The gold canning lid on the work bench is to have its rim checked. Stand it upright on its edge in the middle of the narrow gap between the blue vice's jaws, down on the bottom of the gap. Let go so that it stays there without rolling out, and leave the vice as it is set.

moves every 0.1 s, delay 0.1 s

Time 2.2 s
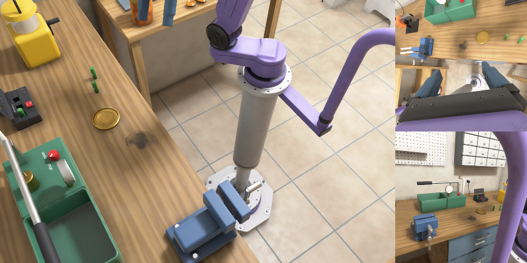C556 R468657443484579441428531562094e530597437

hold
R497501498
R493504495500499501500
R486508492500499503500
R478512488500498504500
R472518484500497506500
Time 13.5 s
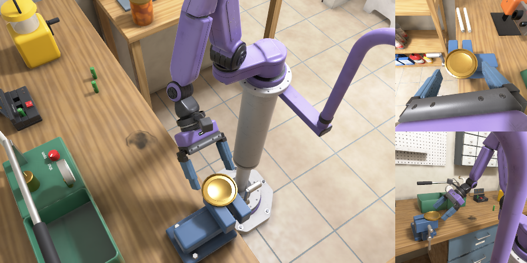C556 R506694346534565432420482442094e505597410

R500500502495497504500e495502504
R499500502495497504500e495502503
R498501502490495507500e491505503
R499501504483492512500e486510501
R499501504479491514500e484513498
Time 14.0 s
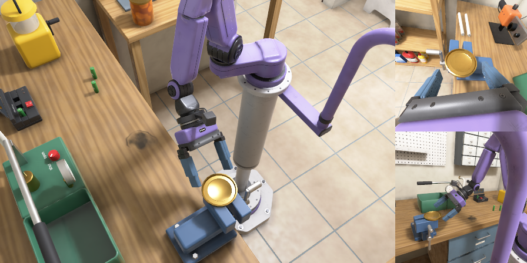C556 R506694347534560428425470441094e502599412

R499502503479490515500e484517495
R500502502479490516500e485520495
R501502502478490515475e487523496
R502502501479490515500e486525493
R502502500479490515460e485524489
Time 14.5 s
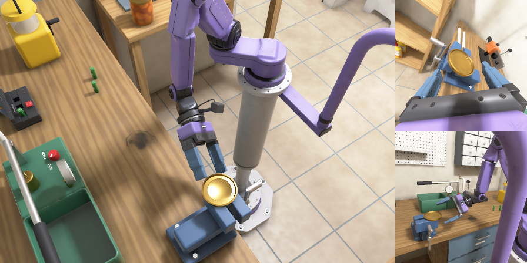C556 R506695349535535413452427452094e493609410

R502502499479490515460
R502502499479490515465
R503502498481490514500
R503501498483492513500e487520487
R503501497485493511500
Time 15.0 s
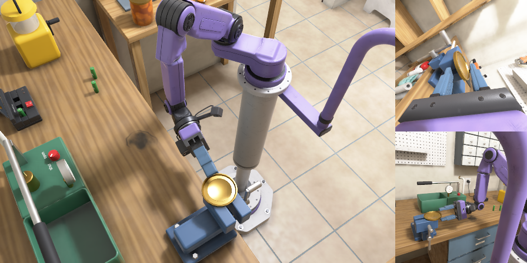C556 R507696348545511411484403480042e485623404

R502501497488494508500
R501500498492496506500
R501500498495498504500
hold
hold
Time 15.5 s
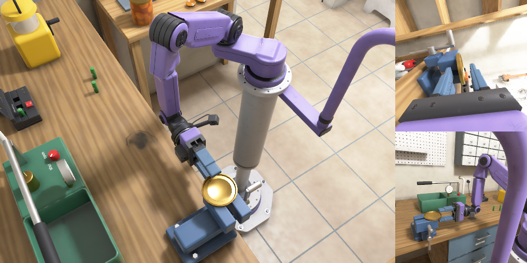C556 R508697347552500415500400500042e482629400

R500500500500500500460
R500500500500500500460
R500500500500500500460
hold
R500500500500500500470
hold
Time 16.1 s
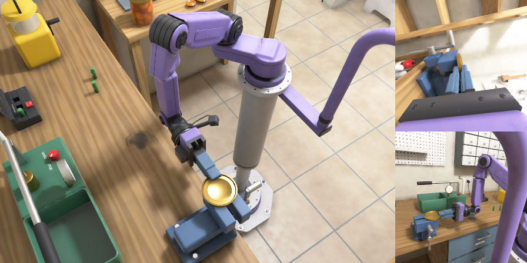C556 R508697347553500415500400500007e482629400

hold
R500497500
R500493499501500500500
R501490499505502496500
R502488499510505492500
R502486498515507489500
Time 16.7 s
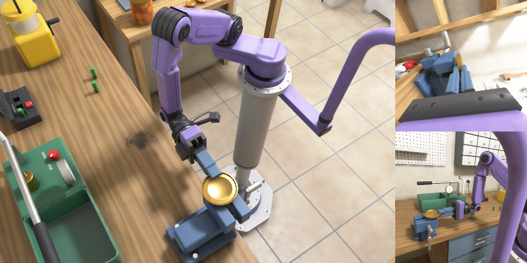C556 R508693346551502414496400495007e483626401

R503484498518509487500
R503485497520509486500e527466523
R503486495520509485500e529470529
R503486494520510485500e528473530
R504487494521510485500e526476528
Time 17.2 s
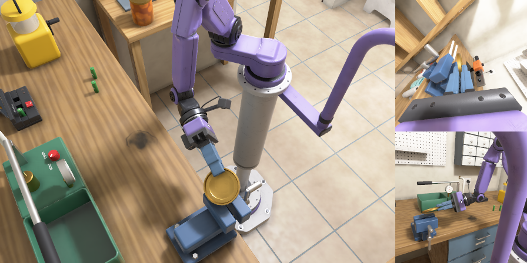C556 R510685344539523411467413463007e496609412

R504489493521510485500e522481526
R503491492520510485500e517486521
R502493492520509486500
R502494493520509486500
R502495493519509486500
